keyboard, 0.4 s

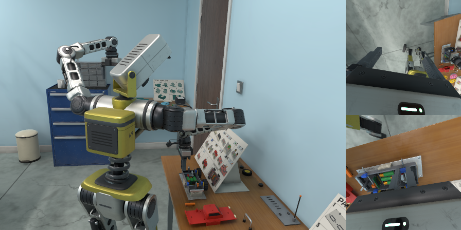R 81 641 1221, 0 100 -1, -16 1 99, 15. L -358 203 1490, 0 100 0, 94 0 -35, 110. Base. Camera 721, 1 27 96, 100 -4 0

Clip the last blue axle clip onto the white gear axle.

R> d1 f7 s1 x15
